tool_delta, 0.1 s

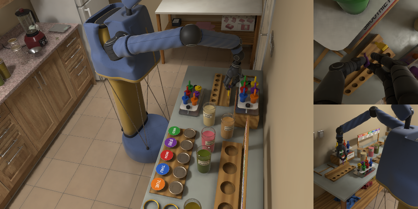R 399 1275 1510, -13 99 0, -90 -12 -41, 6, tips 0 -11 176, 15 22 178, -15 11 178. Base. Camera 1397, -8 68 73, 99 11 0

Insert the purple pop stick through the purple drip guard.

R500500500500500500494t500510495i500501500m500485493
